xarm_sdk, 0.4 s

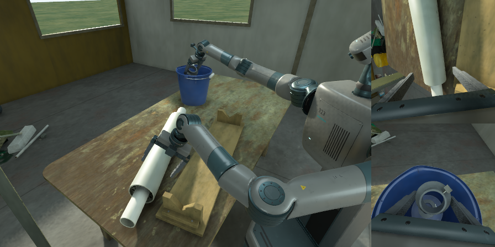R 428 -1051 243, 22 -52 -83, -90 -44 4, 107. L 759 -127 157, 45 -20 -87, -80 34 -50, 128. Camera 759 517 767, -15 -83 -53, -98 18 -1
right.set_servo_cartesian([428.1, -1050.6, 242.8, 177.3, -34.0, -62.2])
right.set_gripper_position(713)
left.set_servo_cartesian([759.5, -127.2, 157.3, -150.3, -0.2, -113.3])
left.set_gripper_position(850)

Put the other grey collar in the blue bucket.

right.set_servo_cartesian([430.5, -1058.5, 143.2, 177.6, -33.9, -62.3])
right.set_gripper_position(647)
left.set_servo_cartesian([759.6, -126.9, 157.4, -150.2, -0.2, -113.3])
